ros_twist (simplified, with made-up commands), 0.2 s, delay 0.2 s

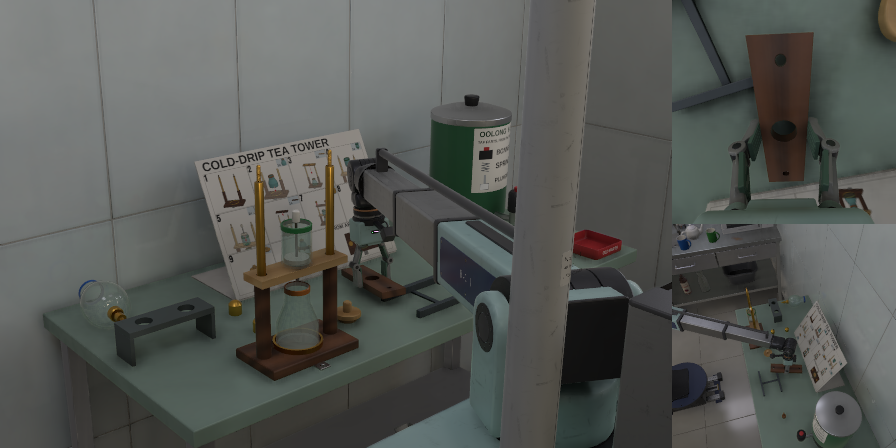R 841 -430 24, -10 0 -99, 24 97 -2, 55. Base. Camera -512 799 791, 72 -60 -33, -64 -77 0

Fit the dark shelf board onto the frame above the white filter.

twist: {linear: {x: -0.006, y: 0.021, z: 0.111}, angular: {x: 0.00, y: 0.00, z: -0.13}}
gripper: {position: 0.045}
cmd_vel: {linear: {x: 0.000, y: 0.000}, angular: {z: 0.00}}
